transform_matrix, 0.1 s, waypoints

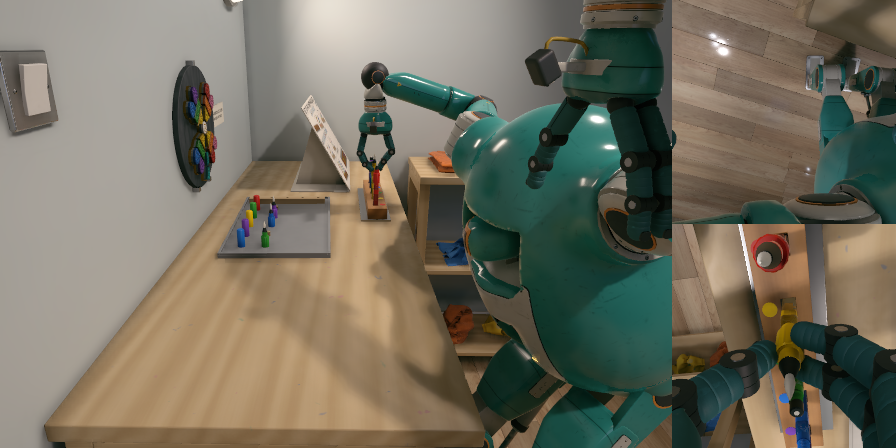R 155 -571 133, -4 0 -100, 94 -34 -4, 6, tips 0 -12 145, 12 12 146, -12 12 146. L 242 285 309, 0 0 -100, 0 -100 0, 126, tips 0 75 145, 12 -74 147, -12 -74 147. Base. Camera 580 645 441, -23 -91 -35, -97 25 0
right matrix: 0.340 0.940 -0.039 0.155 0.941 -0.340 0.004 -0.571 -0.009 -0.038 -0.999 0.133; gripper: 0.006; thumb: 0.000 -0.012 0.145; index: 0.012 0.012 0.146; middle: -0.012 0.012 0.146
left matrix: 1.000 -0.001 0.001 0.242 -0.001 -1.000 0.000 0.285 0.001 0.000 -1.000 0.309; gripper: 0.126; thumb: 0.000 0.075 0.145; index: 0.012 -0.074 0.147; middle: -0.012 -0.074 0.147
base: 0.000 0.000 0.000

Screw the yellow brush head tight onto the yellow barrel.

right matrix: 0.386 0.922 -0.039 0.155 0.923 -0.386 0.007 -0.571 -0.009 -0.039 -0.999 0.133; gripper: 0.000; thumb: 0.000 0.003 0.138; index: 0.012 0.002 0.142; middle: -0.012 0.000 0.142
left matrix: 1.000 0.000 0.000 0.242 0.000 -1.000 -0.001 0.285 0.000 0.001 -1.000 0.310
base: 0.000 0.000 0.001
